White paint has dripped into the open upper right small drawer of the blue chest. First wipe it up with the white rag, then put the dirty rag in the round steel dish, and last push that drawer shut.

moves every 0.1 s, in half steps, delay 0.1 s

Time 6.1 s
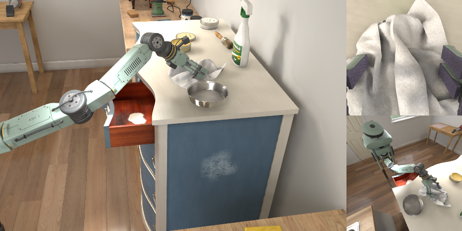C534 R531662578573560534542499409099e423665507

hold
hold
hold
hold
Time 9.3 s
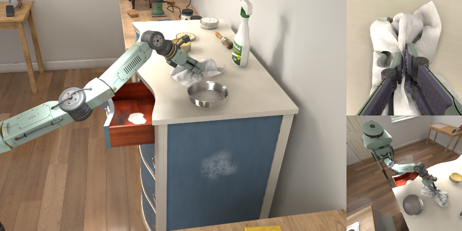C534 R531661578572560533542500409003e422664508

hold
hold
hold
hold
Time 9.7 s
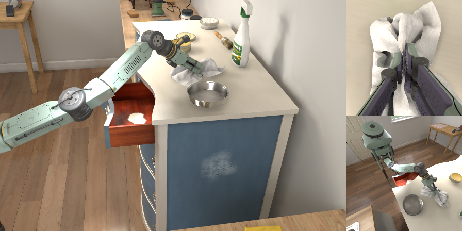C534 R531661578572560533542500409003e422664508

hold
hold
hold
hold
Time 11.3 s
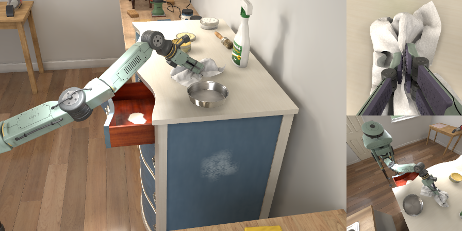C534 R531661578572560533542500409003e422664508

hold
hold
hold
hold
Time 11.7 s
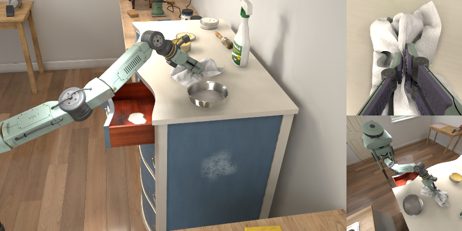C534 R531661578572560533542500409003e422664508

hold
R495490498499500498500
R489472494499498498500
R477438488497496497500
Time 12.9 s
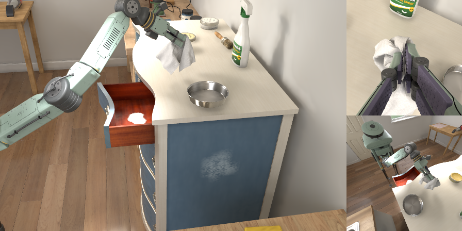C534 R507625564573560533555475421003e416647493

R424480442466478493500e509512441
R426490441466480493500e500504436
R424492442467478495500
R427496445468478497500
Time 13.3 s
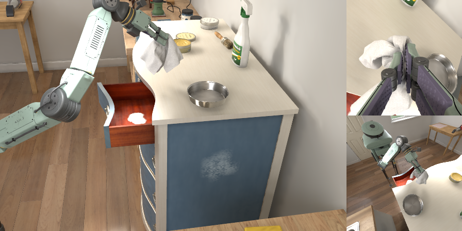C534 R493622554573562530563457435003e417649484

R430500446466476497500
R439506451465476500500
R448512457467476504500
R459520461467476510500
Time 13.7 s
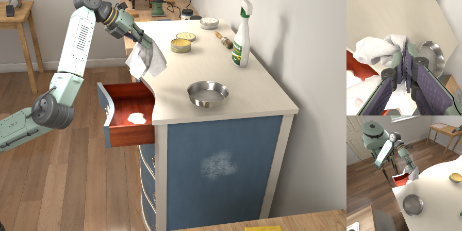C534 R478622542569568526572442461003e414647470

R466526463468476512500
R473530468469476514500
R477532473470478516500
R482532475472478517500
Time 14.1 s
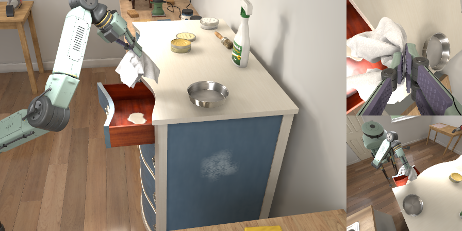C534 R472628536558579520581443487003e413646467

R485530476475478518500
R490524483482482514500
R493516490489488509500
hold
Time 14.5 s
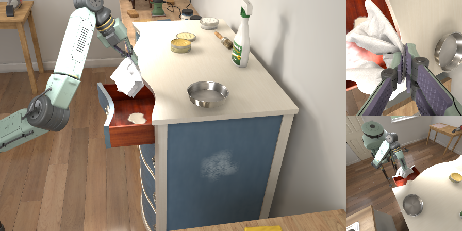C534 R470633532548586516587451505003e413646468

hold
hold
hold
hold
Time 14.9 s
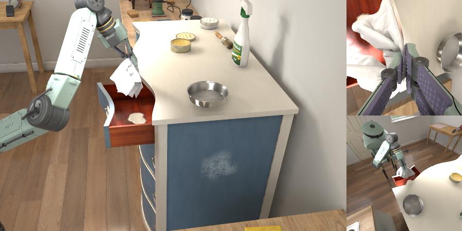C534 R470633532547587516587451506003e413646468

hold
hold
hold
hold
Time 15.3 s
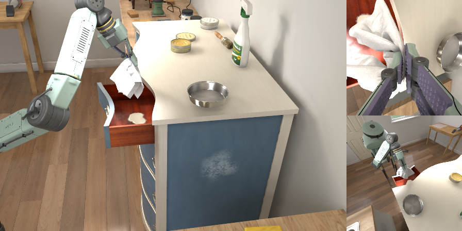C534 R470633532547587516587451506003e413646468

hold
hold
hold
hold
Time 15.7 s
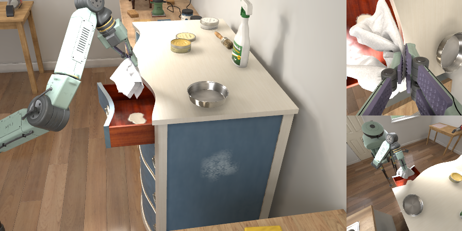C534 R470633532547587516587451506003e413646468

hold
hold
hold
hold
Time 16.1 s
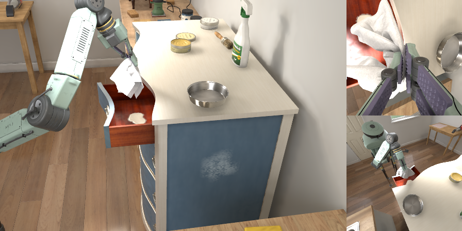C534 R470633532547587516587451506003e413646468

hold
hold
hold
hold
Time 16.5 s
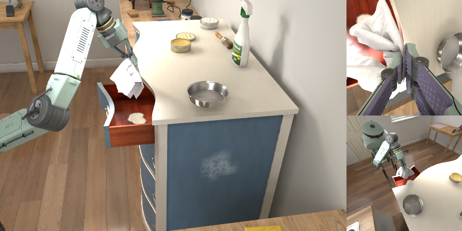C534 R470633532547587516587451506003e413646468

hold
hold
hold
hold
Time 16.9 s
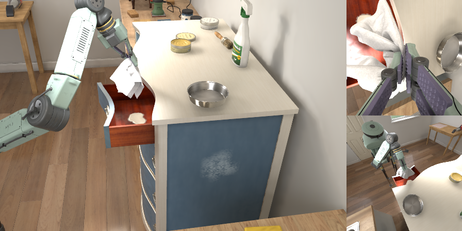C534 R470633532547587516587451506003e413646468

hold
hold
hold
R503514501496500502500
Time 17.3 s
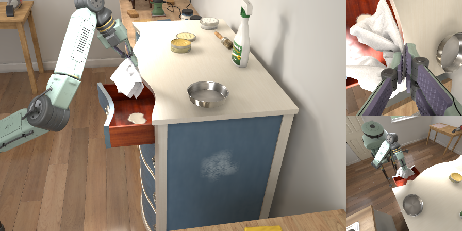C534 R470633532547587516587451506003e413646468

R506532504493500505500
R510558507491498510500
R512574508490496513500e510518493
R513582510489496516500e508516492
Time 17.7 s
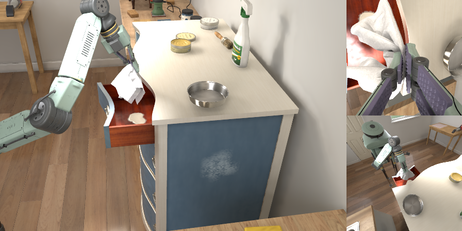C534 R471643533542590512590457510003e415650467

R513584510489496516500
R511582510491496515500e513524501
R510578507493498514500e507514497
R503568503495498513500e506514493
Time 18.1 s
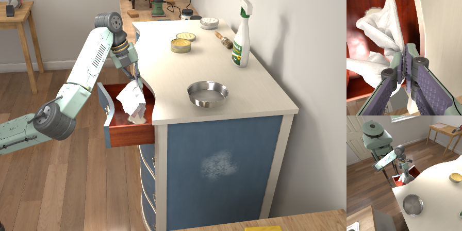C534 R474660535532595506593467514003e417654467

R498560501497498512500
R496554502498498510500
R496550500500500509500e503514488
R494546501499500507500e495502485
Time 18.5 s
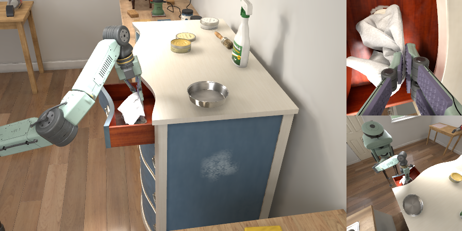C534 R474671535526597504595474516003e418657465

R495546498499500507500e498504486
R495546498499500507500
R495548498500500509500
R493548499500500509500
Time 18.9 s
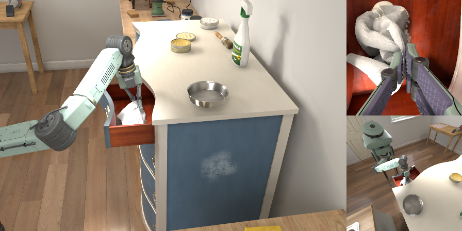C534 R472682535520598503597480516003e418660462

R493548499499500507500
R493546499499500507500e500510491
R495544498499500507500e496498491
R496536500499500507500e497498493
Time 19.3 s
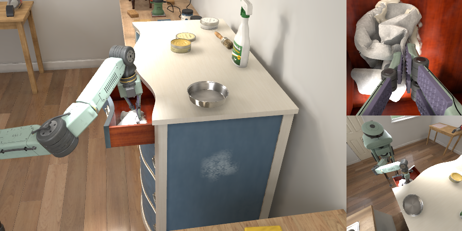C534 R471691534515599503598485516003e418663460

R496526500
hold
hold
hold
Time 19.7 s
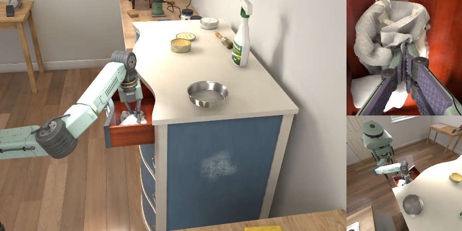C534 R470694534513599502598487516003e419663459

hold
hold
hold
hold
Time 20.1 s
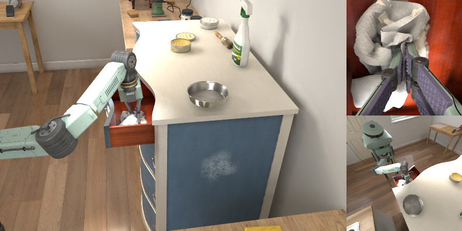C534 R470694534513599502598487516003e419663459

hold
hold
hold
hold
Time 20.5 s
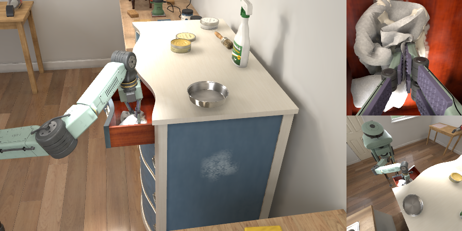C534 R470694534513599502598487516003e419663459

hold
hold
hold
hold
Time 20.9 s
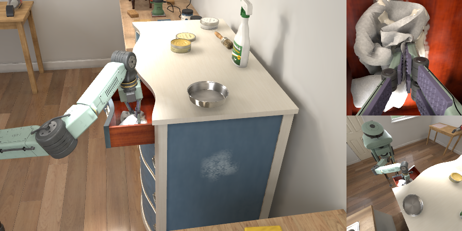C534 R470694534513599502598487516003e419663459

hold
hold
hold
hold
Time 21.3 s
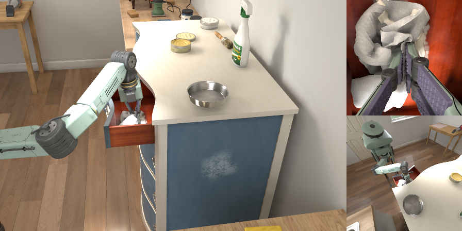C534 R470694534513599502598487516003e419663459

hold
hold
hold
hold
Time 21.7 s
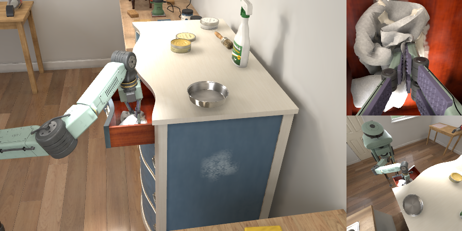C534 R470694534513599502598487516003e419663459

hold
hold
hold
hold
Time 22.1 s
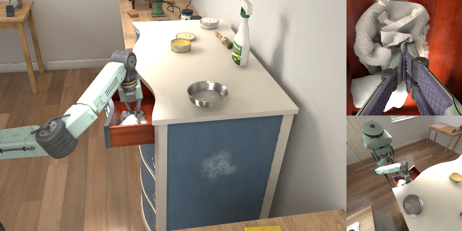C534 R470694534513599502598487516003e419663459

hold
hold
hold
hold
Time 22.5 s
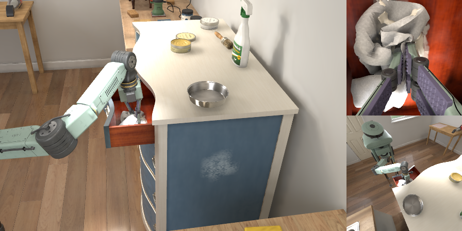C534 R470694534513599502598487516003e419663459

hold
hold
hold
hold
